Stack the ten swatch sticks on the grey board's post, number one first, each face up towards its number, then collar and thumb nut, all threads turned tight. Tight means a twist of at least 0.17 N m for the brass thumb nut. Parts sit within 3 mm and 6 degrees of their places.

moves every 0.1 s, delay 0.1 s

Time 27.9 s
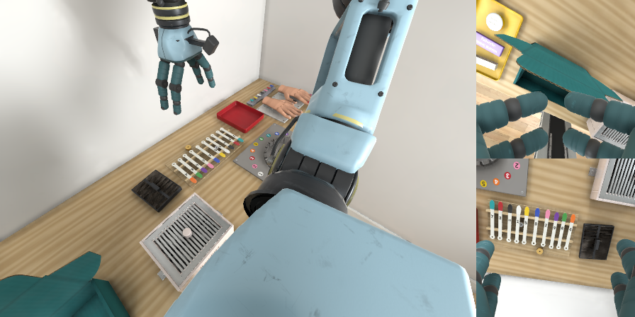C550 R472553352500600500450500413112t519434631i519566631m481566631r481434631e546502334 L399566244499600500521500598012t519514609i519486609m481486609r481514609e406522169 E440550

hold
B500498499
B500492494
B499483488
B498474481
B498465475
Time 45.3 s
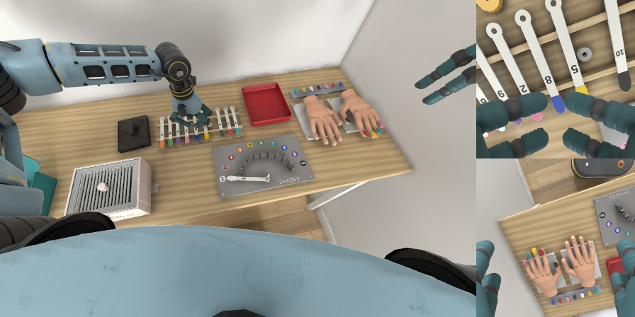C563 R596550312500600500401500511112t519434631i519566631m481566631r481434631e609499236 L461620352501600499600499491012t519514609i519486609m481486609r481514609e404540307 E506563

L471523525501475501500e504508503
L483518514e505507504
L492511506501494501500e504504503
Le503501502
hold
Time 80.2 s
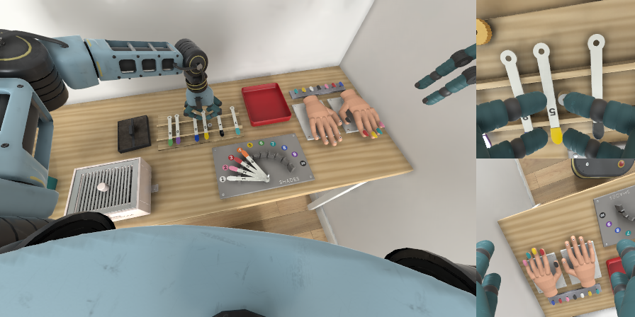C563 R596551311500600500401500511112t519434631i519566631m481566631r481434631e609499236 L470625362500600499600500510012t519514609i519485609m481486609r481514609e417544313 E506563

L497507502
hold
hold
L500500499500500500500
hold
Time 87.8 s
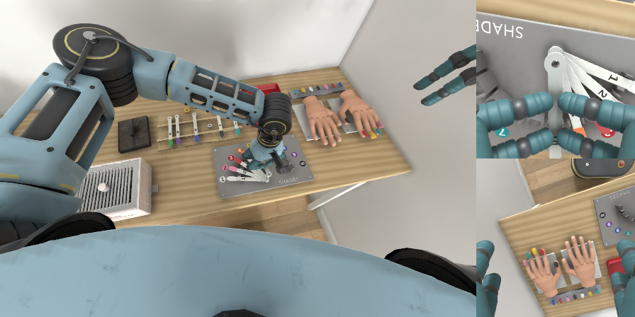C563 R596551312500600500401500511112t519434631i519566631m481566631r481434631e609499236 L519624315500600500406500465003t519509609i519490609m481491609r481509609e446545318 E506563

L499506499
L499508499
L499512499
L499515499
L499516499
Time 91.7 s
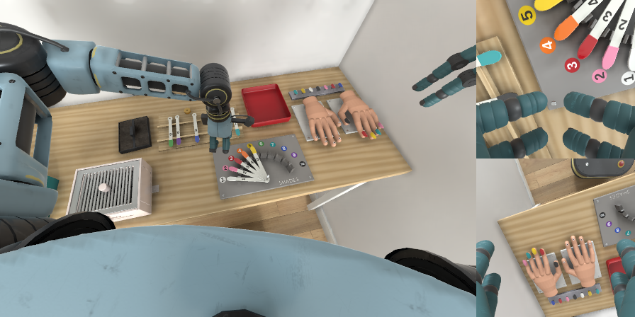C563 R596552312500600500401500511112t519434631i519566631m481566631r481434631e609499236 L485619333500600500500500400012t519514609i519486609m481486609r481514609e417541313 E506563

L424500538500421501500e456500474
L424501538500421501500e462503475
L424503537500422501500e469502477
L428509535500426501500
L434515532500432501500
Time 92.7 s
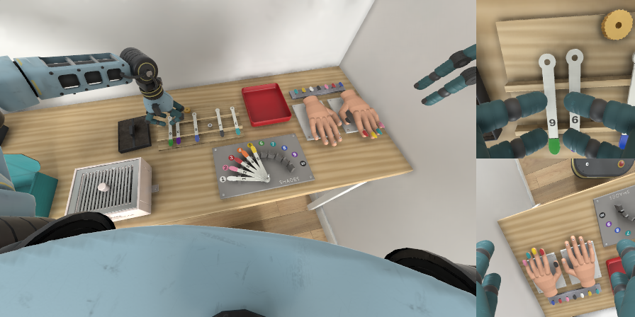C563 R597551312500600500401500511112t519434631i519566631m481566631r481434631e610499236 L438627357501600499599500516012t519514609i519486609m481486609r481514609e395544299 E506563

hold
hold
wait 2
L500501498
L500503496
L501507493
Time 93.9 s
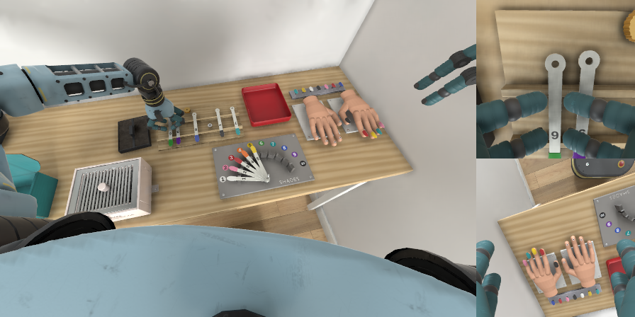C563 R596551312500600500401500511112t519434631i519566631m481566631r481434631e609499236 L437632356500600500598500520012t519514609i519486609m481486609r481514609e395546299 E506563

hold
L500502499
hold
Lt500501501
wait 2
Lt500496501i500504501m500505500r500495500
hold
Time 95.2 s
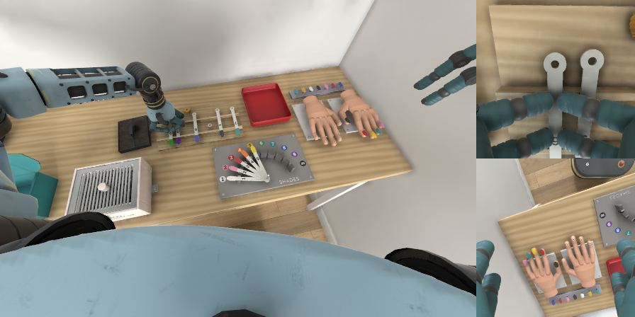C563 R596551312500600500401500511112t519434631i519566631m481566631r481434631e609499236 L437634356500600500598500520002t518509609i519490609m481491609r481509609e395547300 E506563

Lm500504497
L499500499
L499496498m500503498r500497498
L500489498
L501479498500502500500
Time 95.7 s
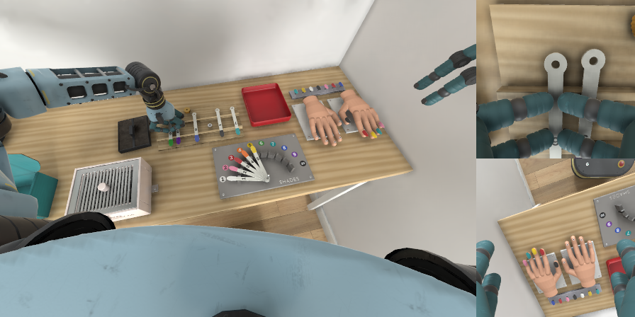C563 R596551312500600500401500511112t519434631i519566631m481566631r481434631e609499236 L437634355500600500598500520003t518509608i519490608m481491608r481509608e395547300 E506563

L507471496500507500500
L515465493500516500500
L528465487500529500500e504484503
L541470481500544500500
L554478475500558500500
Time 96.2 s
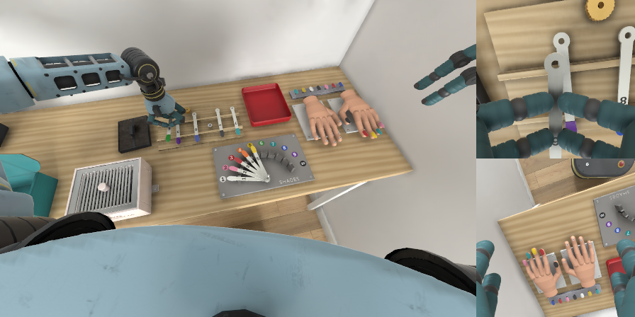C563 R597551312500600500401500511112t519434631i519566631m481566631r481434631e610499236 L443622353500600500600500501003t518509608i519490608m481491608r481509608e394543298 E506563

L565487471499569500500
L571493468499575500500
L573497466499578500500
L574499465499579499500e542498527
L574500465499580499500e548498527
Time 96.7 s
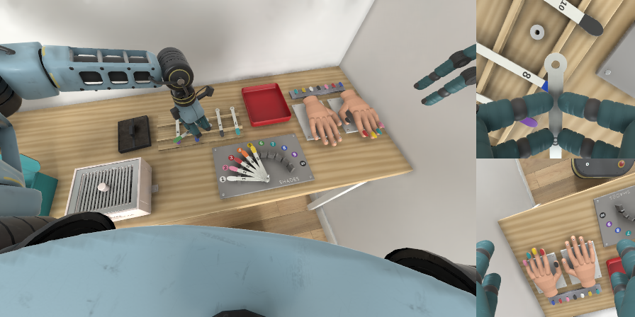C563 R596551312500600500401500511112t519434631i519566631m481566631r481434631e609499236 L468618342499600500559501420003t518509608i519490608m481491608r481509608e403540305 E506563

L575500466500580499500
L575500465500580499500
L575500465499580499500
L575500465499580499500
L572500466499578499500
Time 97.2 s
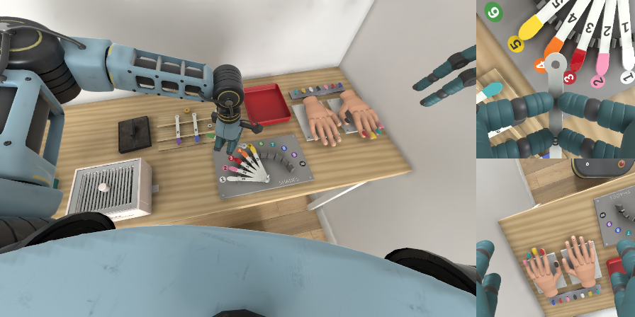C563 R596552312500600500401500511112t519434631i519566631m481566631r481434631e609499236 L497619329499600500456500410003t518509608i519490608m481491608r481509608e423541315 E506563

L569502468499574498500
L560505471499565498500
L549509476500553498500
L534511483500538499500r500498499
L520509490500524499500
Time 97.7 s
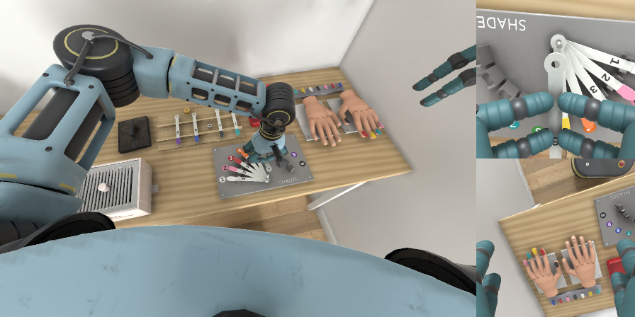C563 R596552312500600500401500511112t519434631i519566631m481566631r481434631e609499236 L523621317499600500401499484003t518509608i519491608m481491608r481509608e449545318 E506563

L509507495
hold
hold
hold
hold
L498499499
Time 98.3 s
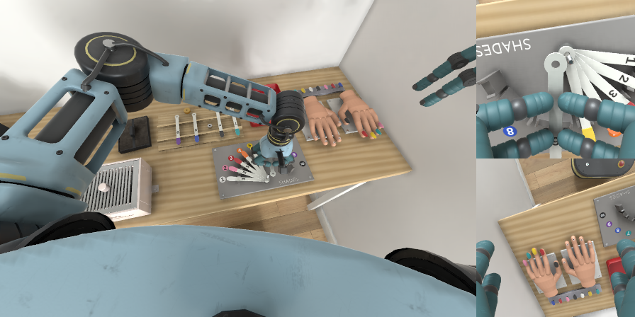C563 R596552312500600500401500511112t519434631i519566631m481566631r481434631e609499236 L525623316500600500400500494003t518509608i519491608m481491608r481510609e452547317 E506563

L496499498500501500500e498496501
L493500498
L491500498
L492501499
L493501499
L496502499
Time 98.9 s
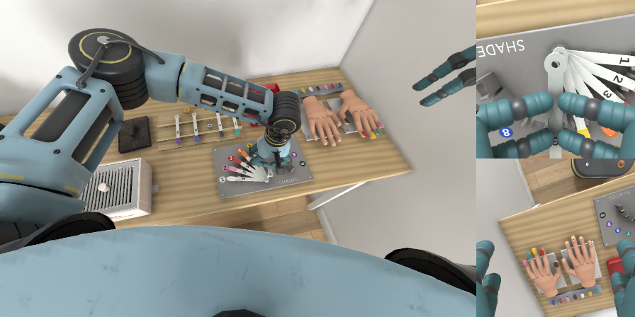C563 R596552312500600500401500511112t519434631i519566631m481566631r481434631e609499236 L523623315500600500400500495003t518509608i519491608m481491608r481510609e450546318 E506563

L497502499
L499504499
L499505499
L499506499
L499508499
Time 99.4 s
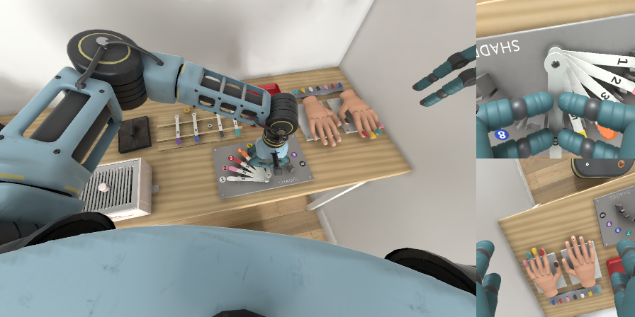C563 R596552312500600500401500511112t519434631i519566631m481566631r481434631e609499236 L523625315500600499400500495003t518509608i519491608m481491608r481510609e450546318 E506563

L499511499t500497498r500498500
L499514499501501500500
L499515499
L499514499
L499511499t500498498r500497497
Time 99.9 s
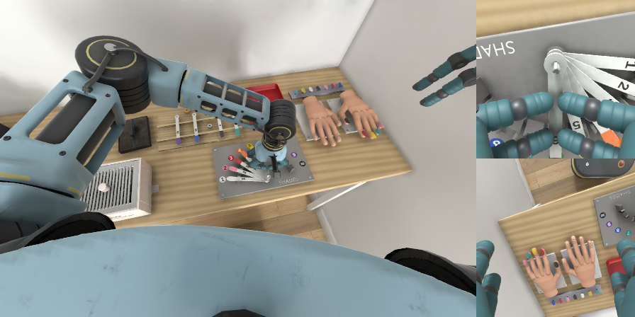C563 R596552312500600500401500511112t519434631i519566631m481566631r481434631e609499236 L523630315500600500400500496003t518509608i519490608m481492607r481508609e451549317 E506563

L499510499
L499509499500500500500
hold
hold
hold
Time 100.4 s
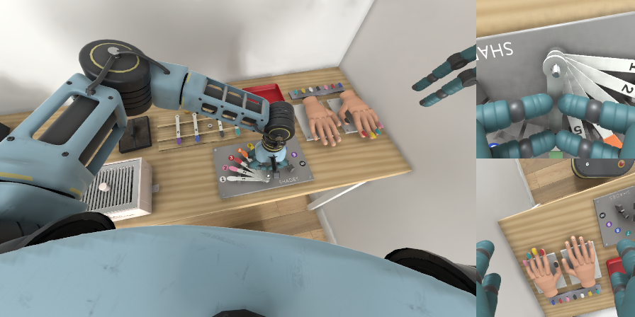C563 R596552312500600500401500511112t519434631i519566631m481566631r481434631e609499237 L523630316500600499400500496003t518509606i519490606m481493607r481507607e451550318 E506563

L499506499
L498504499
L498501499
L498498499
L499497499
L499496499
hold
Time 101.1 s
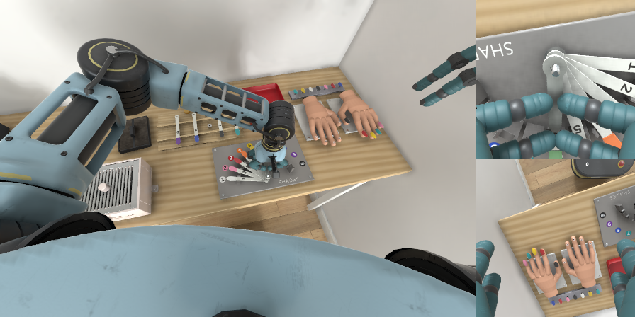C563 R596552312500600500401500511112t519434631i519566631m481566631r481434631e609499236 L523630315500600499400500496003t518509607i519490607m481493607r481507607e450549318 E506563

hold
hold
hold
hold
Lt500498500i500504498
L498499500
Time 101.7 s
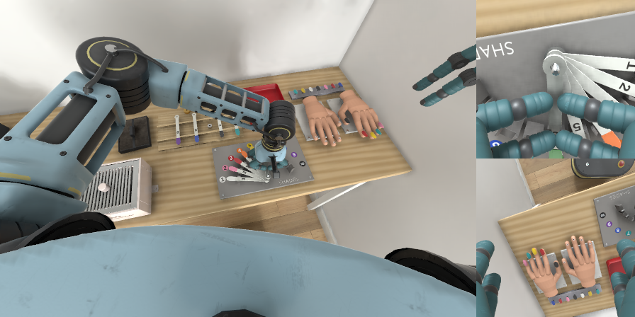C563 R596552312500600500401500511112t519434631i519566631m481566631r481434631e609499236 L523629315500600500400500496003t519509607i519490608m481493607r481507607e450549317 E506563

hold
L498500500
hold
L499501499
L499502499
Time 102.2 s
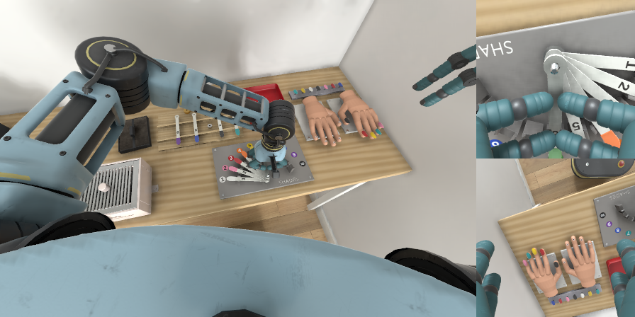C563 R596552312500600500401500511112t519434631i519566631m481566631r481434631e609499236 L522629315500600500400500496003t519509609i519490608m481493607r481507607e450549318 E506563

hold
hold
L499501499
hold
hold
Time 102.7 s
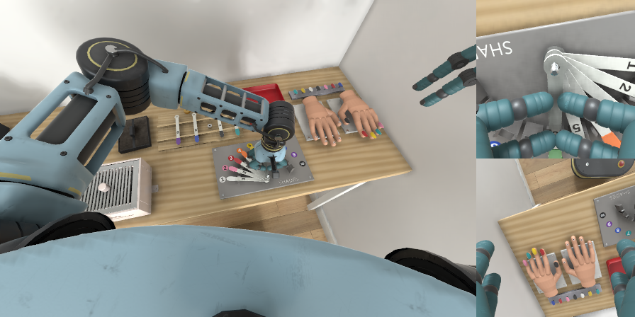C563 R596552312500600500401500511112t519434631i519566631m481566631r481434631e609499236 L522630315500600500400500496003t519509609i519490608m481493607r481507607e450549317 E506563

hold
L499501500
L499502499
L499503499
L499504499
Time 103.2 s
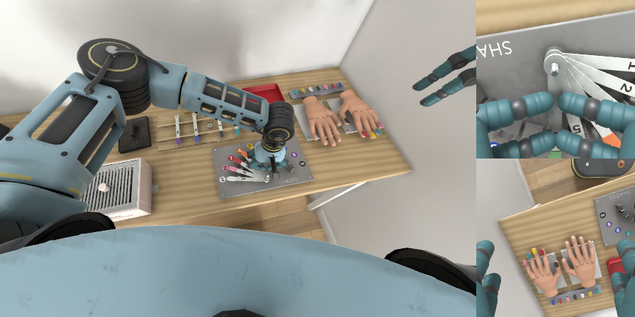C563 R596552312500600500401500511112t519434631i519566631m481566631r481434631e609499236 L522630315500600500400500496003t519509609i519490608m481493607r481507607e450549317 E506563

L499504499
L499504499
L499503499
L499502499
hold
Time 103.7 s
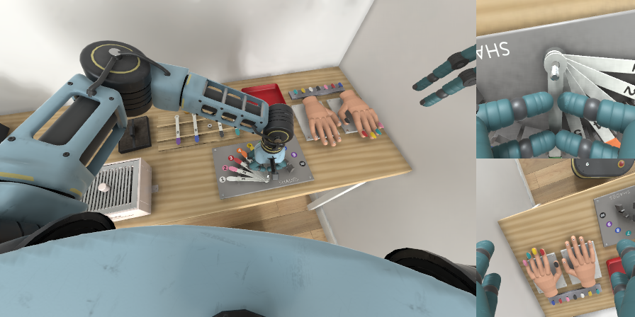C563 R596552312500600500401500511112t519434631i519566631m481566631r481434631e609499236 L522632315500600500400500496003t519509609i519490608m481493607r481507607e451550317 E506563

hold
L499500499
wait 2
Lt500499499i500502499r500499500
Lt500500499i500501500r500500499
Lt500502500i500498500m500498500r500502500
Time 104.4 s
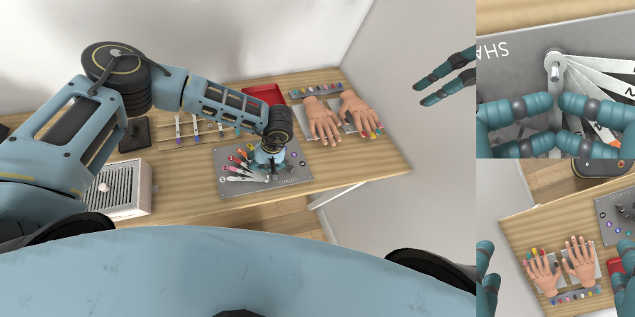C563 R596552312500600500401500511112t519434631i519566631m481566631r481434631e609499236 L522632315500600500400500496003t519509609i519490608m481493607r481507607e451550317 E506563

Lt500505500i500495500m500495500r500505500
hold
Li500497500m500495501r500505501
hold
Lm500497501r500502501
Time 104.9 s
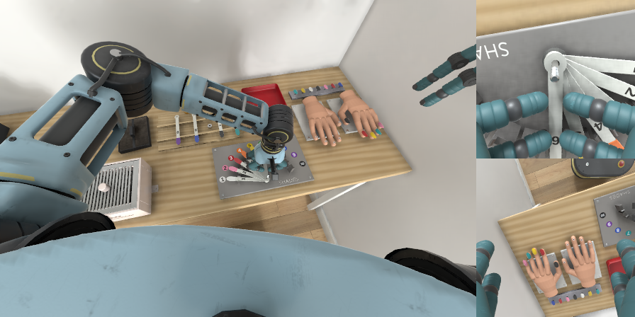C563 R596552312500600500401500511112t519434631i519566631m481566631r481434631e609499236 L522632315500600500400500496012t519514609i519486609m481488607r481513608e451550317 E506563

Lm500498501
Lm500499501r500501501
L499498500
L499496499
L499491499
L499485499
L498478501500498500500
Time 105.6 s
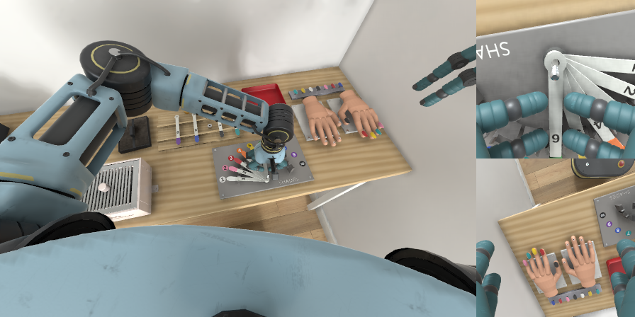C563 R596552312500600500401500511112t519434631i519566631m481566631r481434631e609499236 L522631315500600500400500496012t519514609i519486609m481486608r481514609e451550317 E506563

L497472503500494500500
L495471508500485500500
L492474514500474500500
L488481522500460500500
L484488530500447500500
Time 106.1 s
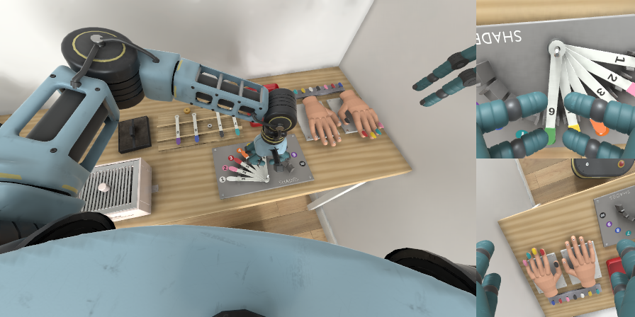C563 R596552312500600500401500511112t519434631i519566631m481566631r481434631e609499236 L521621318500600500402500478012t519514609i519486609m481486609r481514609e447544318 E506563

L481494536500436500500
L479497540500429500500e485496500
L478499541500426500500
L478499542501424501500
L477500542501423501500
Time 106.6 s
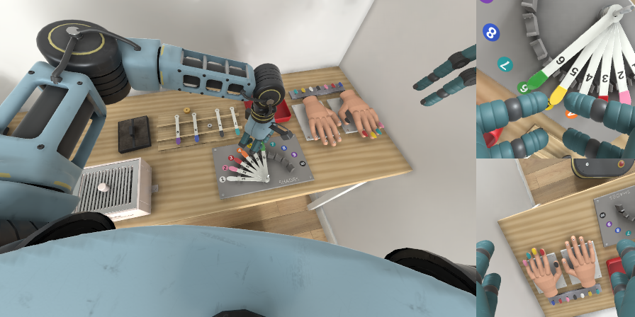C563 R596551312500600500401500511112t519434631i519566631m481566631r481434631e609499236 L515618331500600499446500416012t519514609i519486609m481486609r481514609e442543318 E506563

L477499543501423501500
L477500542501423500500
L478500542501423500500
L478501542501423500500
L478502542500424500500
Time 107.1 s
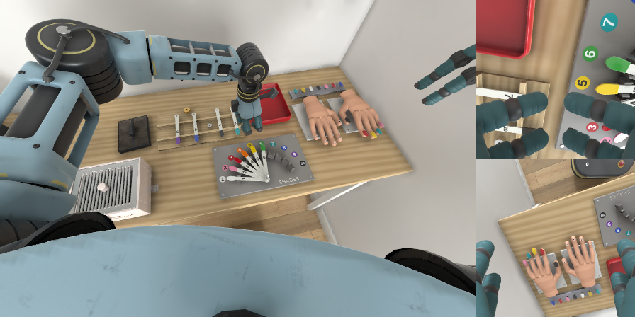C563 R596551311500600500401500511112t519434631i519566631m481566631r481434631e609499236 L507618348500600500546500411012t519514609i519486609m481486609r481514609e439543318 E506563

L478506541500426500500
L479512538501431501500e510507500
L482518533501440501500
L485523526501452501500
L490522518501466500500
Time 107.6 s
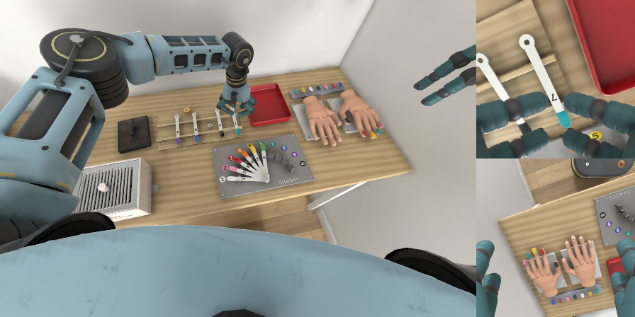C563 R596551311500600500401500511112t519434631i519566631m481566631r481434631e609499236 L499622364500600499599500488012t519514609i519486609m481486609r481514609e441546318 E506563

L493518510501479500500
L497512505501489500500
hold
hold
L499500499
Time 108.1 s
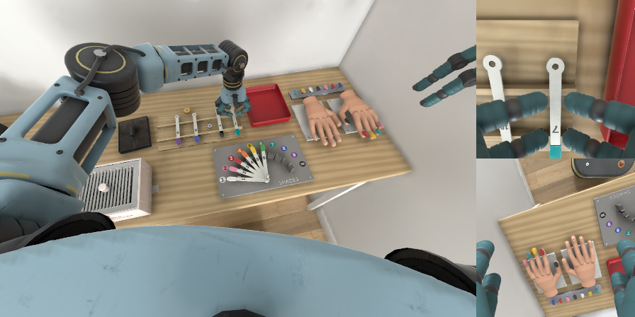C563 R596552311500600500401500511112t519434631i519566631m481566631r481434631e609499236 L496629369500600499598500520012t519514609i519486609m481486609r481514609e444551318 E506563

hold
hold
L499501498
L499503497
L500507495
L500510493
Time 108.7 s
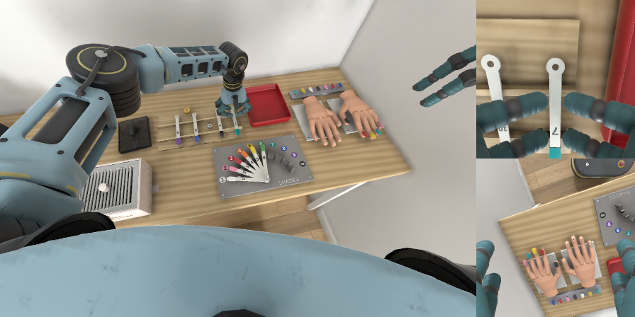C563 R596552311500600500401500511112t519434631i519566631m481566631r481434631e609499236 L496630369500600500598500520012t519514609i519486609m481486609r481514609e444551318 E506563

L501512493
L500513494
L500511496
L499508498
hold
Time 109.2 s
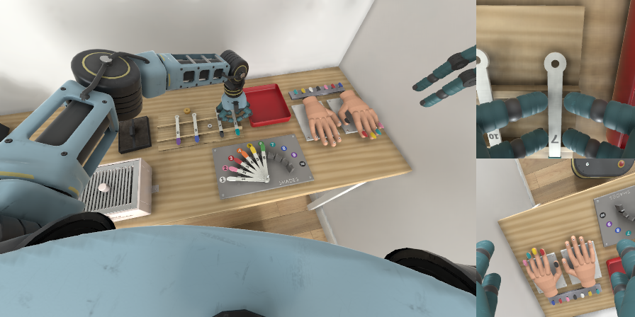C563 R596552311500600500401500511112t519434631i519566631m481566631r481434631e609499236 L497634367500600500598500520012t519514609i519486609m481486609r481514609e444553318 E506563

hold
Lt500501501i500499501
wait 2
Lt500496501i500504501m500504501r500495500
hold
Lm500505500
Lt500495500i500505500m500505500r500495500
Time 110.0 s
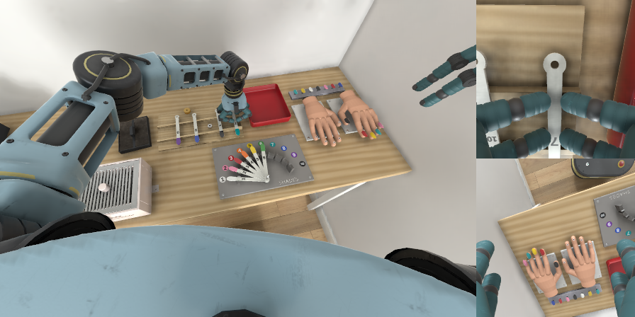C563 R596552312500600500401500511112t519434631i519566631m481566631r481434631e609499236 L497635368500600500598500520005t519511609i519489609m481489609r481510609e444554318 E506563

Lt500495500i500505500m500501500r500500501
Lt500499500i500501500m500501500r500499500
Lt500499498i500503497m500504497r500497497
Li500504497r500496497
L499500499t500498498i500504497
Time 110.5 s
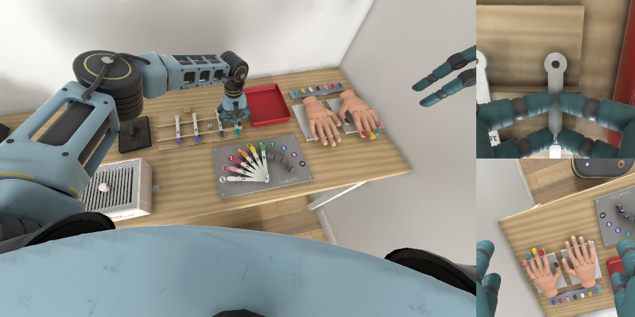C563 R596552312500600500401500511112t519434631i519566631m481566631r481434631e609499236 L497635368500600500598500520003t519509609i519491609m481491609r481509609e444554318 E506563

L499497499
L499490499500499500500r500496498
L500481498
L501472495500494500500
L504466489500486500500
L510466481500474500500
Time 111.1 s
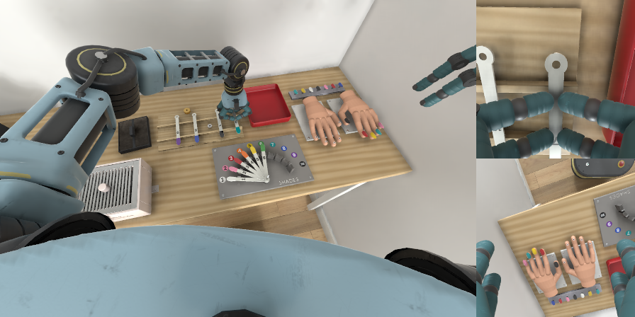C563 R596552311500600500401500511112t519434631i519566631m481566631r481434631e609499236 L497630367500600500598500521003t519509609i519491609m481491609r481509609e443551318 E506563

L516470472500461500500
L521477463500447500500
L526485456500436500500
L529492450500428500500e508483499
L530496447499424500500e514484499
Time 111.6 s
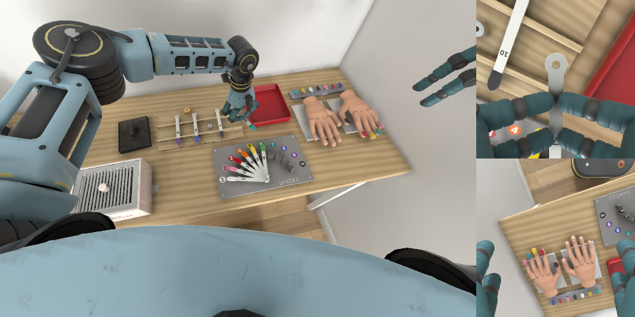C563 R596552311500600500401500511112t519434631i519566631m481566631r481434631e609499236 L505619355500600501566499575003t519509609i519491609m481491609r481509609e441542318 E506563

L531498446499422500500
L531499446499421500500
L531500446499421500500
L531500446499421500500
L530501447500424500500
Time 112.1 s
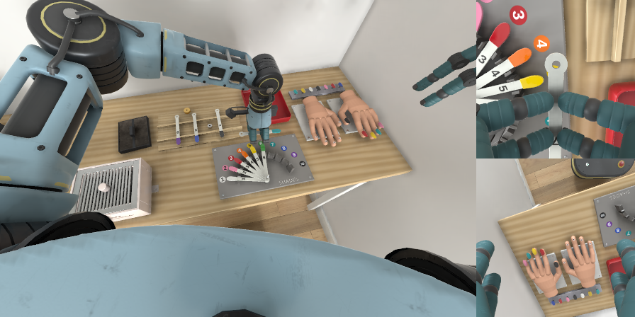C563 R596552311500600500401500511112t519434631i519566631m481566631r481434631e609499236 L516619336500600501479499598003t519509609i519491609m481491609r481509609e447536317 E506563

L528503450500429500500
L524506457500438500500
L519509466499450499500
L513510476499464499500
L507509485499478499500
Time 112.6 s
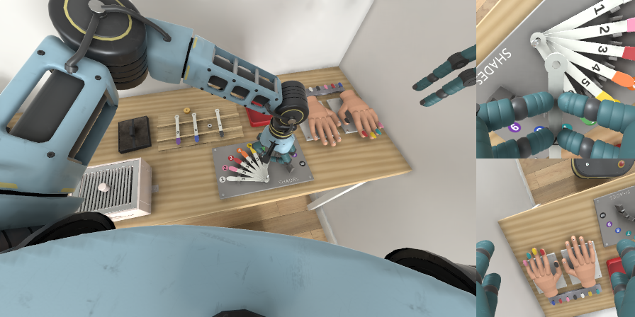C563 R596552312500600500401500511112t519434631i519566631m481566631r481434631e609499236 L527620318499600501409499542003t519509609i519491609m481491609r481509609e457533315 E506563

L503506492
L500504496500495500500
hold
L499500499
hold
